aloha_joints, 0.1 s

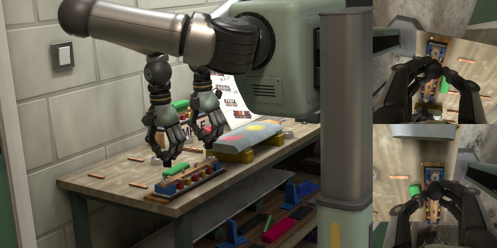R joints 107 26 -112 126 -70 5 1, 391 -99 128, -3 0 -100, -99 -10 3, 30, tips 0 -23 145, 23 19 146, 0 25 147, -23 15 145. L joints 107 28 -112 127 -69 5 13, 392 103 129, -2 0 -100, 99 10 -2, 31, tips 0 22 145, 23 -15 145, 0 -26 147, -23 -13 144. Torso joints 789. Base. Camera -567 1221 585, 60 -76 -25, -79 -60 -6
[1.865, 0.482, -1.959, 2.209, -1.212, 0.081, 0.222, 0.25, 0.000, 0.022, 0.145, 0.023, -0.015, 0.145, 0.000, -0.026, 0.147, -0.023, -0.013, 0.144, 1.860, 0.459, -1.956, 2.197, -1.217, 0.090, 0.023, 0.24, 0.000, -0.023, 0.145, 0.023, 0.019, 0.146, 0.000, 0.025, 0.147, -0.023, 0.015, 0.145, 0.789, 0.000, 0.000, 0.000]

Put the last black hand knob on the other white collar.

[1.856, 0.481, -1.964, 2.208, -1.208, 0.070, 0.219, 0.13, 0.000, 0.009, 0.140, 0.023, -0.014, 0.145, 0.000, -0.007, 0.140, -0.023, -0.012, 0.144, 1.854, 0.458, -1.961, 2.193, -1.214, 0.084, 0.016, 0.12, 0.000, -0.014, 0.142, 0.023, 0.015, 0.145, 0.000, 0.013, 0.143, -0.023, 0.015, 0.144, 0.789, 0.000, 0.000, 0.000]
